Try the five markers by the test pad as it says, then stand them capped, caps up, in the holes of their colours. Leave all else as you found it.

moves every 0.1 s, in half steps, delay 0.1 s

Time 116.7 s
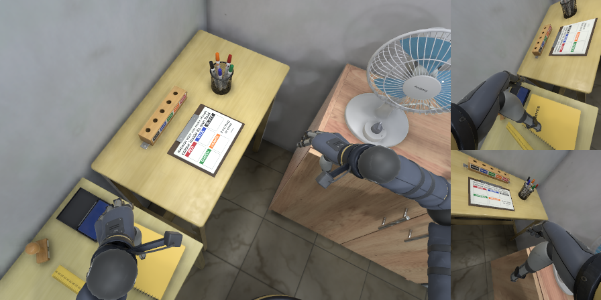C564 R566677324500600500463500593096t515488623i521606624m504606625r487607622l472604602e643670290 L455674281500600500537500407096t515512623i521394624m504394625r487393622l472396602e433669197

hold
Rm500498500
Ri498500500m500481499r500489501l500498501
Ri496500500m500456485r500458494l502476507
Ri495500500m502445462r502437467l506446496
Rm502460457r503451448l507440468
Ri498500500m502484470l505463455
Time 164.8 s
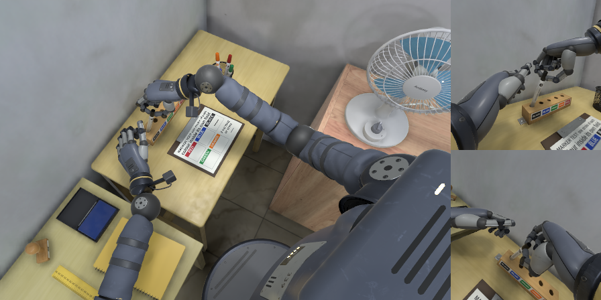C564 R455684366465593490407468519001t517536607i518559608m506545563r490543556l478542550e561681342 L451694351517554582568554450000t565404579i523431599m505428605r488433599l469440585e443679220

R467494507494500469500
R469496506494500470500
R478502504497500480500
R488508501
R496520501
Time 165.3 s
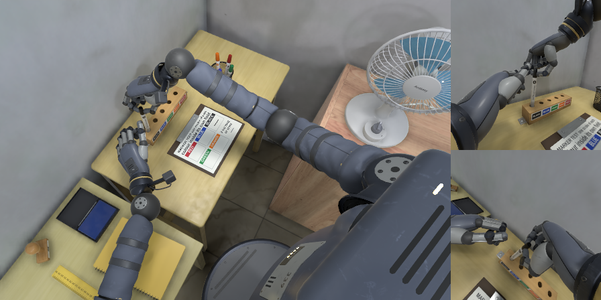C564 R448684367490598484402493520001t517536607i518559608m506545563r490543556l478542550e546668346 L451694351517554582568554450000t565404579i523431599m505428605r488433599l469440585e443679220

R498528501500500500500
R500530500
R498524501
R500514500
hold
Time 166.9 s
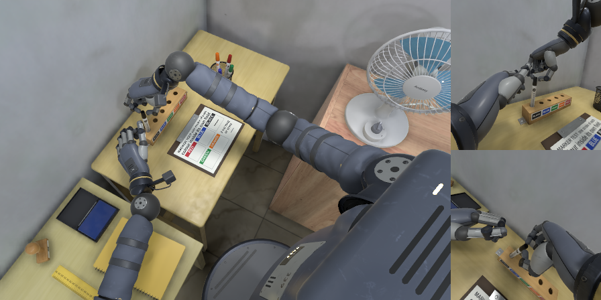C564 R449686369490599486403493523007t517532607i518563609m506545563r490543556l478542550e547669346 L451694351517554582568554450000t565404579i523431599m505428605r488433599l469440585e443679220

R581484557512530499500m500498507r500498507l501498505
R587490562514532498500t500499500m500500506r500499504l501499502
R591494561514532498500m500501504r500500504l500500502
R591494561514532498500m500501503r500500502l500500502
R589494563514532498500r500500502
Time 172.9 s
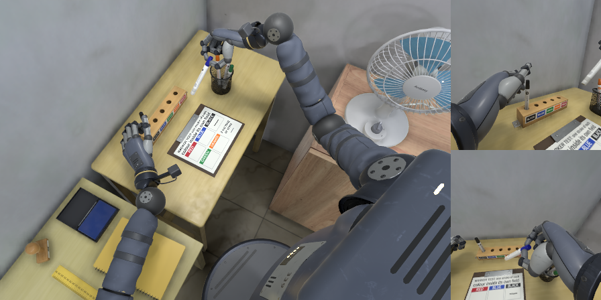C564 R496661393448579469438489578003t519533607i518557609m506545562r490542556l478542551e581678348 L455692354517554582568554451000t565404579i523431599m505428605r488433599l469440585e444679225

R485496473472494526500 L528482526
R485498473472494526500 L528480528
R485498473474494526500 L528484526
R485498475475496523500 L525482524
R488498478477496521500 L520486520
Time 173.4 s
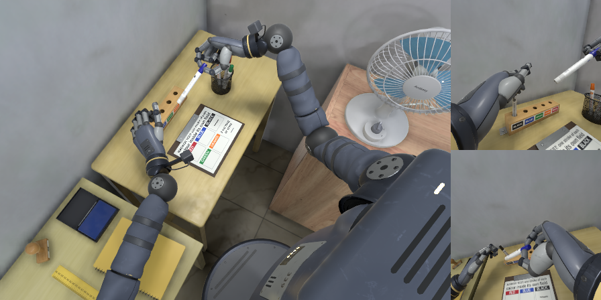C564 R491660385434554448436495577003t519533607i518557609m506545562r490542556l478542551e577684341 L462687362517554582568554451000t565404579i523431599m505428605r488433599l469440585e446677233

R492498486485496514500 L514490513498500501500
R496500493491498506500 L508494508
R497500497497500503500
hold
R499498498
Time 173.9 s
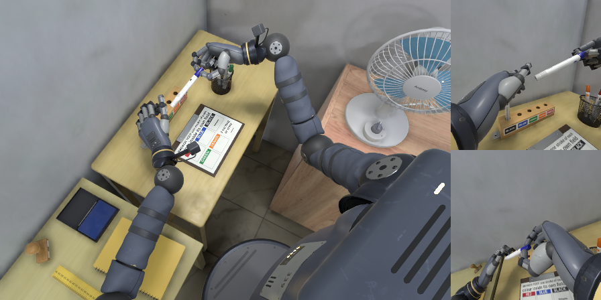C564 R489659382430539441435497576003t519533607i518557609m506545562r490542556l478542551e575687337 L465685365517555582568554450000t565404579i523431599m505428605r488433599l469440585e447677238

hold
hold
hold
L516490514i500510491m500511490r500510490l501508492
L533480531502500499500e514492538
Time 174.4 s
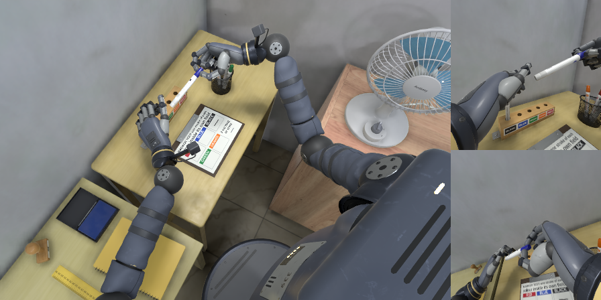C564 R489659382430540441435497576003t519533607i518557609m506545562r490542556l478542551e575687337 L465685365517555582568554450000t565404579i523431599m505429604r488434599l469441585e447677238

L546472541i500509490m500510489r500509490l501507491e519488549
L547472543i500506490m500507489r500507489l501505491e524488550
L541474537i500505490m500506489r500506489l500504491
L531480529i499506490m500507488r500506489l500504491
Rt498512493i503486491r500501500 L526482526i500506489m500507488r500506488l500504491
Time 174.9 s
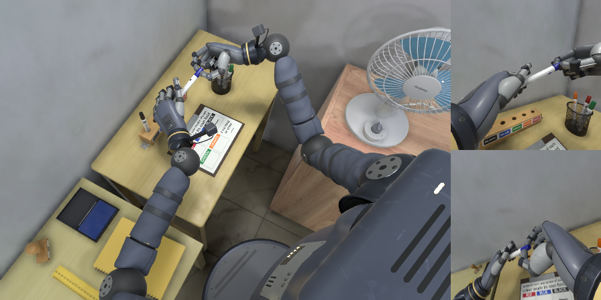C564 R489659382430540441435497576003t519533607i518557609m506545562r490542556l478542551e575687337 L477678376517554582568554451000t565404579i522445581m505445584r488449579l471452569e453674249

L525482524i500506489m500506488r500505488l500503491
L520488520t499500500i500499500m500499500r500499500l501500500
Rt499514492i503484489 L514492515t498499500i500500499m500500499r500500499l501500500
Rt500516491i503482488 L507496511t497499500i500500498m500500498r500500499
Rt501518489i504480485 Lt496498500i500500497m500500497r500500498l499500499
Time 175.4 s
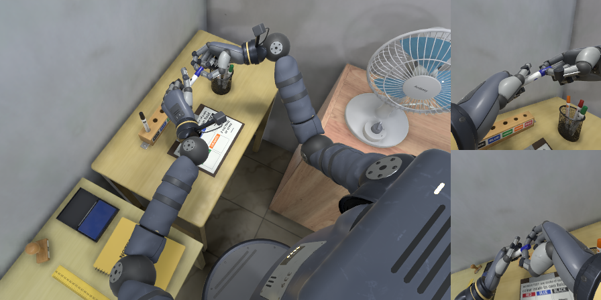C564 R489658382430540441435497576003t517533607i519557609m506545562r490543556l478542550e575687337 L481675381517554582568554451000t564404579i522450574m505450575r488453570l472455562e457673256

Rt501516491i503482488 Lt495498499i500500496m500500496r500500497l499500499
Rt501518489i503480486 L500498500i500500496m500500496r500500497
Rt502521487i505478483 Lt498499500i501501495m500500495r500500496l500500498
Rt502523485i505476481 Lm500500495r500500496
Rt503525483i506475479 Lt502501501i500500495m500500495r500500496l500500498
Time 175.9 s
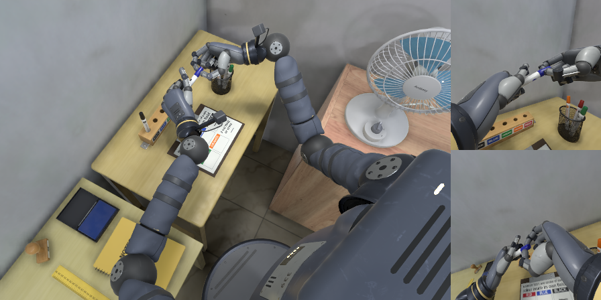C564 R489658382430540441435497576003t517533607i519557609m506545562r490543556l478542550e575687337 L481675381517554582568554451000t559402579i522452571m505450567r488453565l471455560e458673256

Lt505502501i500500495m500499496r500500496l500500498
Rt502520488i505480485 Lt505503501i500500495m500499496r500499496
Rt500507497i501492496 Lm500499496r500499497l500500498
Rt500499500i500501500 Li500500495m500499496r500499497
Rt500498500i500502500 Lm500499496r500499496l500500498
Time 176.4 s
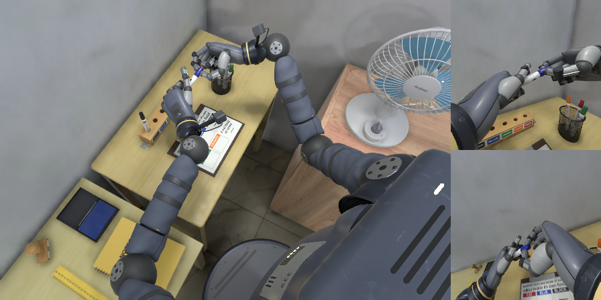C564 R489658382430540441435497576003t517533607i518557609m506545562r490543556l478542550e575687337 L481675381517554582568554451000t563404579i522454569m505451564r488453560l471455557e458673256

R498504499498496501500t500496501i500504500 Li500500495m500499495
R495504495490486501500t500495501i500505500 Lt501501501r500499496l500500498
R494504491482478501500t499492499i499508499m500499505r500498503l500498504 Li501500495
R493506489480474501500t499494499m500499506r500497504l500499503 Lm500499496r499499497
R493506489482474503500t500500499m500500506r500498506l501498505 Li500500496l500500499
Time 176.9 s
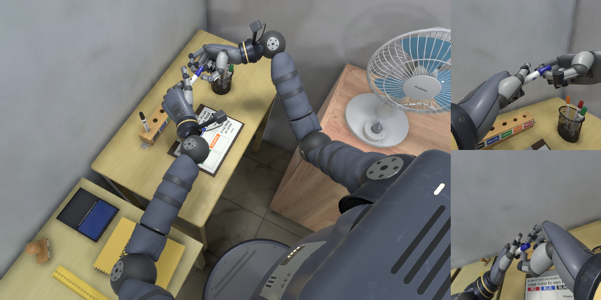C564 R488659380437533430427503568014t517525607i518565608m506545565r490542558l478541553e573686339 L481675381517554583568554451000t564403578i522456566m505452563r488454557l471455555e458672256

R497502495488484501500m500500506 Lr500499497
R499500498m500499505l500500502 Lm500499496
Rm500499504r500500502l500500502 Li500500496l500500499
Rt500501500r500500502 Lr500499497
Rr500500502l500500502 L500500500t499502504m500500497r500500498
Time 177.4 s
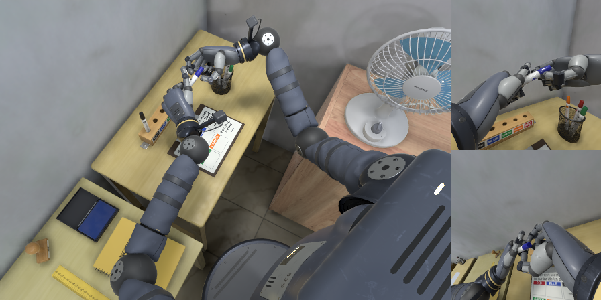C564 R488660379444528422420507560014t517527607i517567608m506544573r490540563l478540557e570683341 L481675381517554583568554451000t564403578i522457564m505452562r488455556l471455553e458672256

Rm500500501r500500502l500500502 Lt498504507
hold
hold
Lt499501502
hold
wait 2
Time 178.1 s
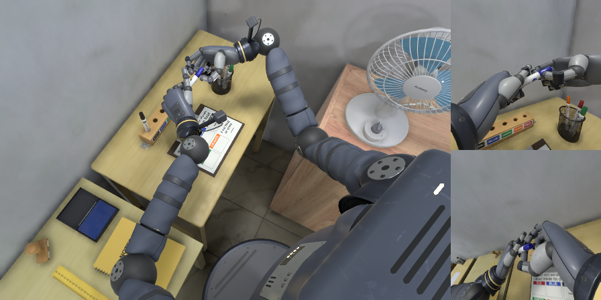C564 R488660379444528422420507560013t517527607i517567608m506543574r490540566l478539559e570683341 L481675381517554582568554451000t563406583i522458564m505453563r488456555l471455553e458673256

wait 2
R500500500497500503500t500505500i500495500
R499500498495500505500
Ri501494500
Ri501494500
Ri501494500
Rt500496500i500497500
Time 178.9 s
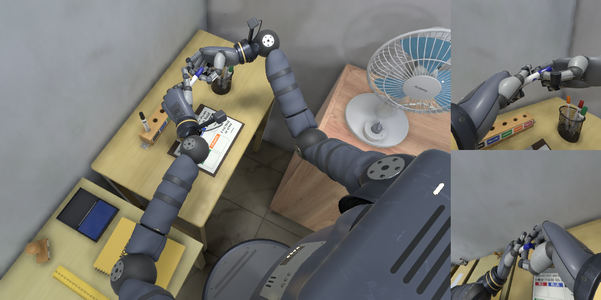C564 R488660378443525422420506560005t517532607i518560608m506543574r490540566l478539559e570684340 L481675381517554582568554451000t563405583i522458564m505453563r488456555l471455553e458672256

R500500500t500501498i500497497m500500499l501500500
Rt501507496i501494495m500500497r500500497l501500498
Rt501510495i502491494
Rt501508496m500500497r500500497l501500497
R502498501t501509496i502489495m500500497r500500497 L497502497
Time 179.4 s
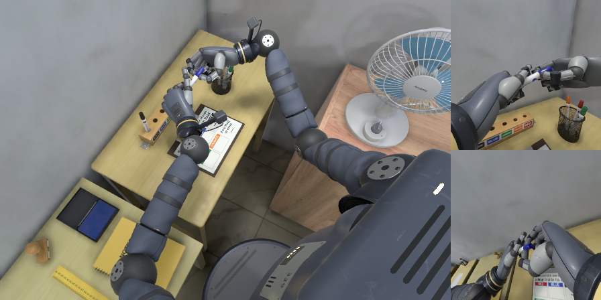C564 R487660378443525422420506560003t518533606i518558607m506544572r490540564l479540558e570684340 L481675381517554583568554451000t563406583i522458564m505453563r488456555l471455553e458673256

R505496505m500500497r500500497l500500498 L495504495500502500500
R508494508t500508496m500500497r500500497l500500498 L492504492e490496492
R509492510m500500497r500500497l500500498 L489506490e489498489
R511490511 L489508489e491502488
R514490515t500511495i503487492m500500497r500501498l500501498 L486510487
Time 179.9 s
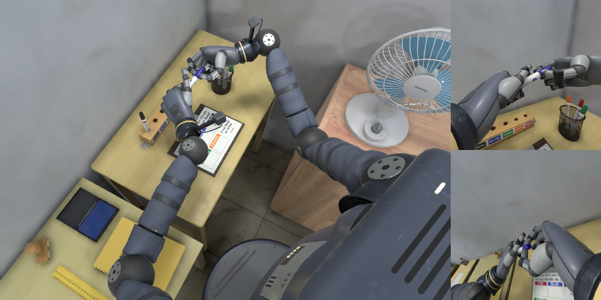C564 R488659379443525421420507560003t518533607i518558609m507544567r490540559l479540554e570683341 L481675381517554582567555450000t563406583i522458564m505453563r488456555l471455553e457672256

R515488519 L484510488
R506494509 L492504492
R505496505t501510496i502487492m500501498r499501499l500501499 L494502493
R503498503 L498502494
hold
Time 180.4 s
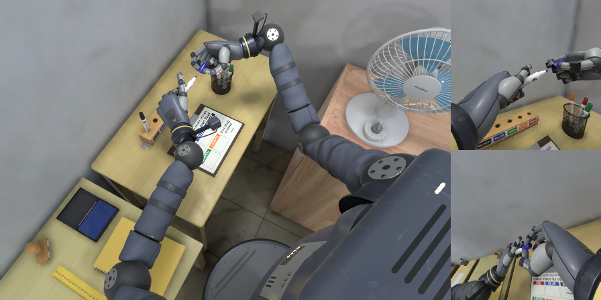C564 R491658382443525422420506560002t517534606i519558610m507544564r490541557l478541552e571682343 L478677378517554582568554450000t563405583i522458564m505453563r488456555l471455553e455673253

Rr500501499l500501499
hold
R502500499
hold
hold
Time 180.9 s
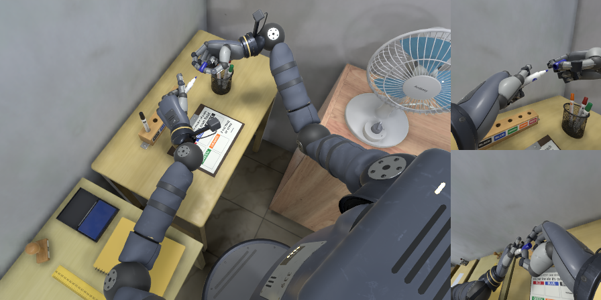C564 R491657382443525422420506560002t517534606i518558610m507545563r490542556l478542551e571682343 L478677378517554582568554450000t563405583i522458564m505453563r488456555l471455553e455673252

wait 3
R502498499 L499504498497500505500
Ri503486491r500501500 L499510496494502510500
R500500500 L498520492491504519500
L497528490486506526500
L499534490484508531500e478476502
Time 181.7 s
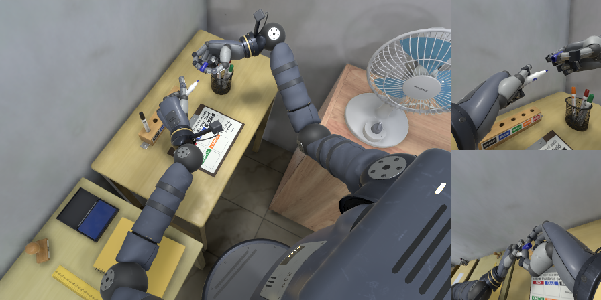C564 R491657382443525422420506560002t517534606i518558610m507545563r490543556l478542551e571682343 L478681377513560579561558446000t563405583i522458564m505453563r488456555l471455553e453672252

L499534490482508532500e476472504
L499536488482508532500e481476505
L499538488482508534500e485478506
L499536490482508534500
L499536490482508532500
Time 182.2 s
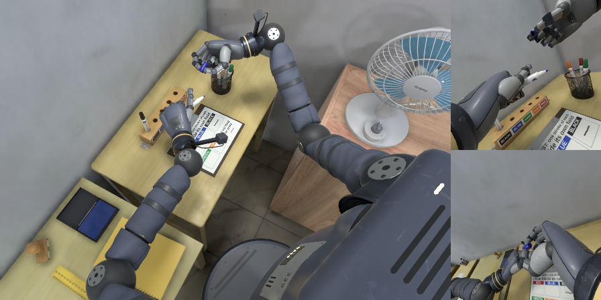C564 R491657382443525422420506560002t517534606i518558610m507545563r490543556l478542551e571682343 L477691373498574568537563432000t563405583i522458564m505453563r488456555l471455553e448666253

L501536489482510532500
Rt501509496i503486490 L501536489482510534500
L501538487482508534500
L501538487482508532500e500478516
L501538489482508532500e501478518
